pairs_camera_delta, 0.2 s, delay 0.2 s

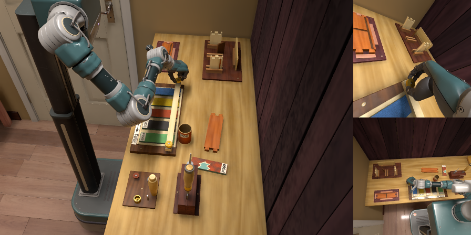R 5 -180 1560, 3 66 75, 82 -45 36, 19, tips 16 31 123, 24 64 125, 5 66 125, -10 43 56, -22 41 51. Base. Camera 1094, 0 -68 -74

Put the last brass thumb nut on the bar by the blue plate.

position x=+0 y=+0 z=+1 grip=+5 thumb thumb_x=+0 thumb_y=-3 thumb_z=+0 index index_x=+0 index_y=+3 index_z=+0 middle middle_x=+0 middle_y=+3 middle_z=+0 ring ring_x=+0 ring_y=+0 ring_z=+0 little little_x=+0 little_y=+0 little_z=+0 | base forward=+0 left=+0 turn_left=+0.0
